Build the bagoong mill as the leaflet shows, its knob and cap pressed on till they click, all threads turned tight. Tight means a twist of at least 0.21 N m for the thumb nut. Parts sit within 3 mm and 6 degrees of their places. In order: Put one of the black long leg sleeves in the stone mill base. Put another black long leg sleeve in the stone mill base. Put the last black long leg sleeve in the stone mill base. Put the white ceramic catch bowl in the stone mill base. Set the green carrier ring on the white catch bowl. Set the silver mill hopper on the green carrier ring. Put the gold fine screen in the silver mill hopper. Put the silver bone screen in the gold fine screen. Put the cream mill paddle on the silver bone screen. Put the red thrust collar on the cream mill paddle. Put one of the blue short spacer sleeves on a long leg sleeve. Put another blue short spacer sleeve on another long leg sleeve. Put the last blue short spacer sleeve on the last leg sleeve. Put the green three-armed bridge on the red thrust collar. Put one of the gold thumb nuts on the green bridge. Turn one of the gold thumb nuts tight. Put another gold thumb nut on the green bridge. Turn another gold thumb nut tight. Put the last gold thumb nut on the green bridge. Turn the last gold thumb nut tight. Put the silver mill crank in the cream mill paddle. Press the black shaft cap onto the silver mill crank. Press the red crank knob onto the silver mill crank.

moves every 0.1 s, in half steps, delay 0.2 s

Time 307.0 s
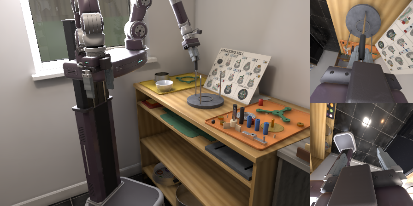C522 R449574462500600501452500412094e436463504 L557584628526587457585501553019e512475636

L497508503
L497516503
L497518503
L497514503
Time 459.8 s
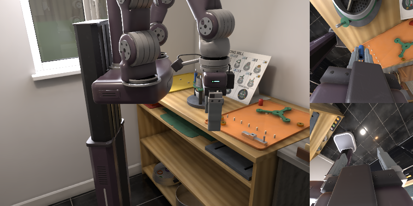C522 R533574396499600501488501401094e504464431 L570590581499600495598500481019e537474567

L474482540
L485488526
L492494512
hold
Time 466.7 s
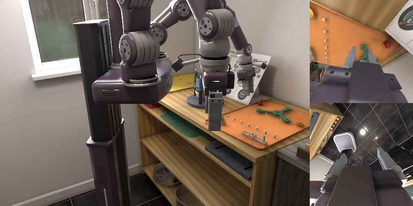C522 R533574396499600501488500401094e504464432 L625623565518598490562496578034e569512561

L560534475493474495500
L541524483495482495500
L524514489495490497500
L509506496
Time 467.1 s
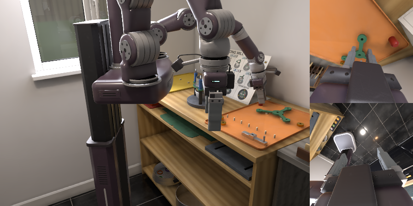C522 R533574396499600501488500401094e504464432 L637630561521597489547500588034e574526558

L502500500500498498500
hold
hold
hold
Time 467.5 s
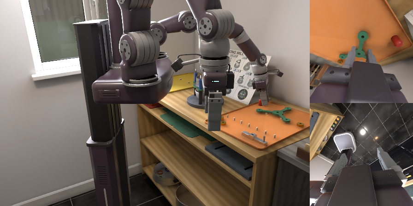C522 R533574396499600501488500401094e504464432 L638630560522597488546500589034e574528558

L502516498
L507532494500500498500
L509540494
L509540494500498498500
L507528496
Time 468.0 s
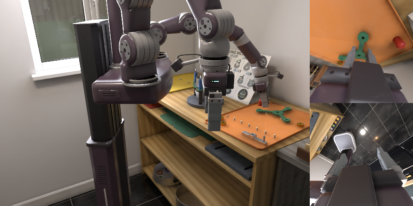C522 R533574396499600501488500401094e504464431 L639635559523597488546500589034e575535558

L503516497500500498500
hold
hold
L498498500
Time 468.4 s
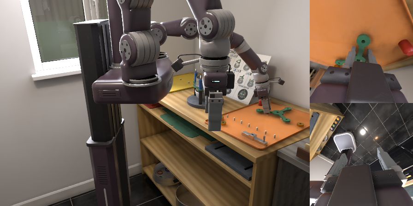C522 R533574396499600501488500401094e504464432 L641641559523597488546500589034e575541557

hold
L498498500500500500466
hold
hold
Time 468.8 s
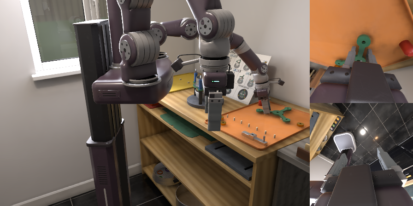C522 R533574396499600501488500401094e504464432 L641641559523597488546500589020e575541557

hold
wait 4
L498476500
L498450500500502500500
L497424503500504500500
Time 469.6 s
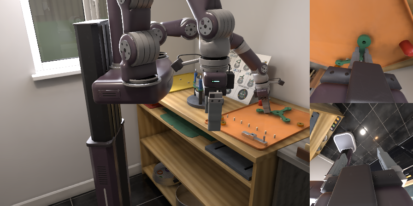C522 R533574396499600501488500401094e504464432 L641639559523597488545500589015e575539557

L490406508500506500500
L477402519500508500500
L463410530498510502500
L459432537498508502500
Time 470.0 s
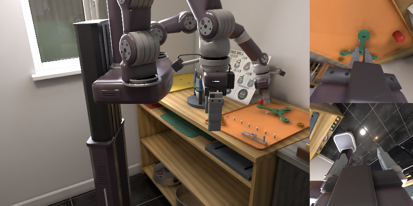C522 R533574396499600501488500401094e504464432 L640623560524596488549499587000e573520559

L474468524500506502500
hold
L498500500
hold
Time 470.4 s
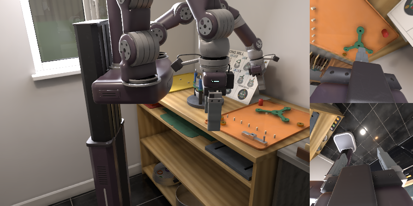C522 R533574397499600501488500401094e504464431 L634612566523596486553500585000e570511562

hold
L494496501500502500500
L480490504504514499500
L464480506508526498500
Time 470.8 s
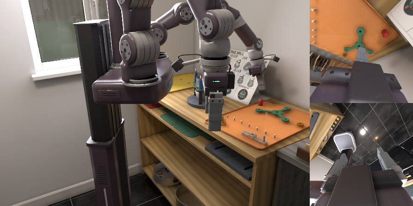C522 R533574396499600501488500401094e504464432 L634612566522597486554500584000e570511562

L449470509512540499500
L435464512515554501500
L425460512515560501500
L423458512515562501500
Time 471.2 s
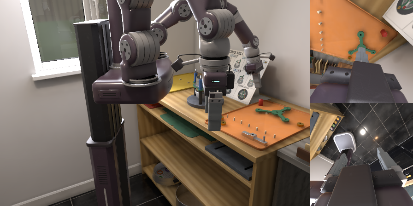C522 R533574396499600501488500401094e504464432 L625608567520597488572494569000e565501562

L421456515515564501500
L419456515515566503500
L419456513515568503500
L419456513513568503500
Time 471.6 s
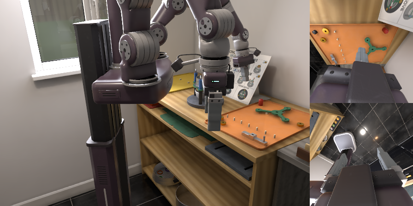C522 R533574396499600501488500401094e504464431 L608598570515598491596488527000e555488563

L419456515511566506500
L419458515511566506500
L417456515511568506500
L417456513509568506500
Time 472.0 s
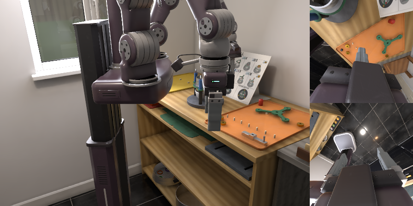C522 R533574396499600501488500401094e504464431 L589588573509599495595490469000e543477562

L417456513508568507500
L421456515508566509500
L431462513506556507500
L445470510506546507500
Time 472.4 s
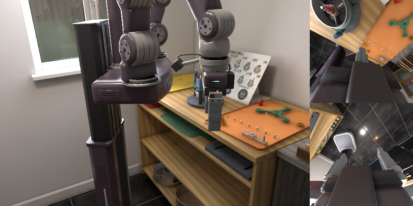C522 R533574396499600501488500401094e504464431 L571579576504600498567496426000e529468560

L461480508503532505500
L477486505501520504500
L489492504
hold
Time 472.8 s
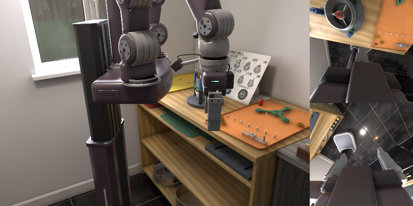C522 R533574396499600501488501401094e504464431 L563574578501600499547499412000e522464558

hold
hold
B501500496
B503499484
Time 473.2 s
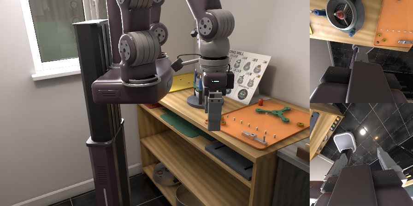C522 R533574396499600501488500401094e504464431 L562574578500600500545500411000e522464558

B505497467
B508496452
B510495442
B510495437
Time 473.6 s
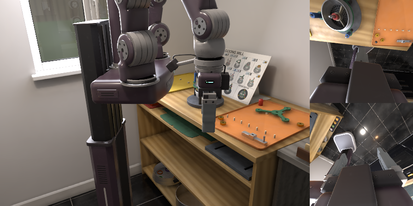C522 R525574391500600500479500402094e499464428 L571574569500600499536500407000e529464552

L500500498 B510495437
B509496442
B508496452
B505497466
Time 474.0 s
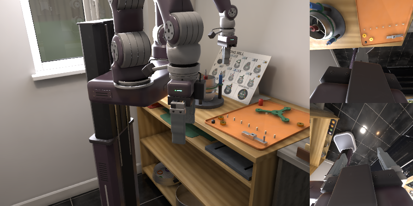C522 R510574381500600501463501407094e489464422 L585574549499600500520500402000e542464539

B503499483
B502500490
B503500481
B506499465
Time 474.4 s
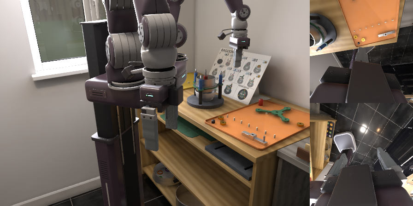C522 R501574377500600501455501411094e485464421 L591574538500600500511500401000e546464533

B509499450
B511499440
B512499435
B512499437
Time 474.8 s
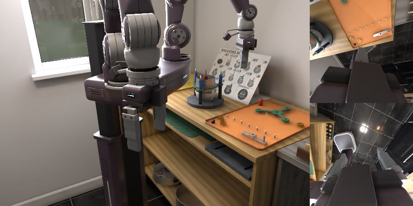C522 R489574375500600501444500417094e477464419 L597574524500600500499500400000e554464522

B510499443
B508499455
B505499470
B503500486
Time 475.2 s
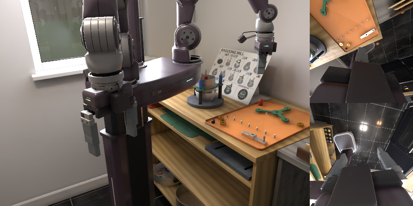C522 R471574373500600501430501429094e468464419 L605574499499600500481500402000e561464507

hold
hold
hold
hold
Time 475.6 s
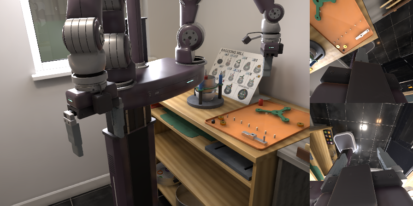C522 R467574373500600501427501431094e467464419 L606574494500600500477500403000e562464504

hold
L511514514500510500534
L525532530500522500500
L538550545500532500500
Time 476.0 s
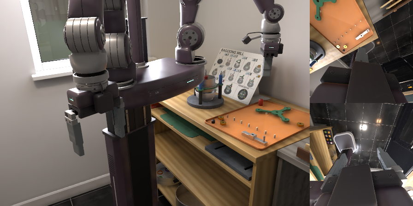C522 R467574373500600501427501431094e467464419 L606574494500600500476500403000e564465505

L548562555500540500500
L552570563500544498500
L554570564502546498500
L553570565502546498500
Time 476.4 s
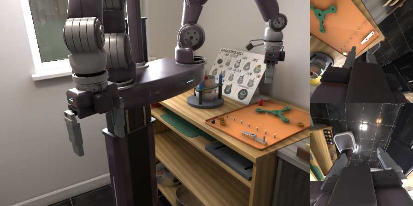C522 R467574373500600501427501431094e467464419 L615586504498600499452499412034e579473508

L553570565502546498500
L554570564502548498500
L554570564502548498500
L553572565502546498500
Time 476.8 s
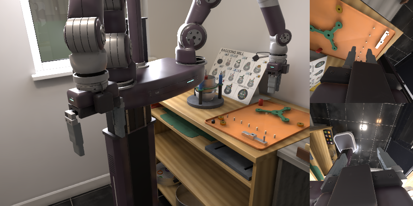C522 R467574373500600501427501431094e467464419 L627602518498600499425498434034e593488516

L552572563502546498500
L554568562501546496500
L552566561501544496500
L544558552502540498500
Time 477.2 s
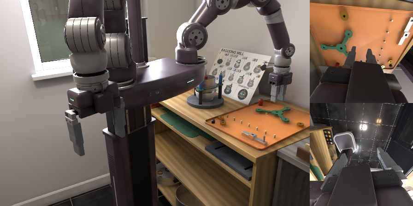C522 R468574373500600501427501431094e467464419 L640618531498600499406498465034e603505525

L536548544502532498500
L525532531502522498500
L514518519502514498500
hold
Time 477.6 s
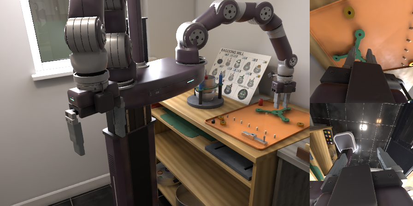C522 R468574373500600501427500431094e467464419 L649630542498600499400498491034e608520530

hold
hold
L498498500
hold
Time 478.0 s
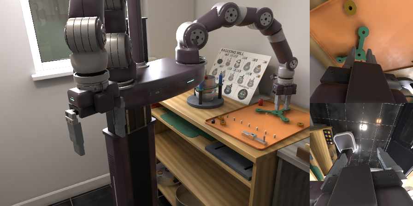C522 R468574373500600501427500431094e467464419 L650632544499600500400499496034e608521531

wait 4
L498498498
hold
L498496498
hold
hold
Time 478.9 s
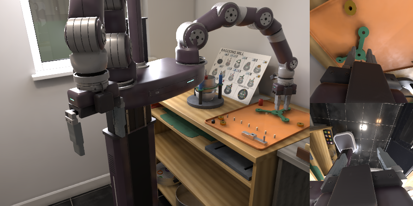C522 R468574373500600501427500431094e467464419 L650632543499600500400499496034e608521531

hold
L499514496
L501530494
L501536496
L500536498
